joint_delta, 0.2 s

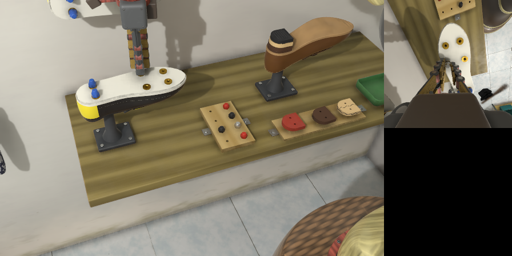R joints -13 25 26 75 0 53 124, 675 144 195, 1 0 -100, -93 37 -1, 14. Torso joints 245. Camera -60 391 787, 61 -32 -72, -45 -89 1

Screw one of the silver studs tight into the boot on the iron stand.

R500499501501499500606497
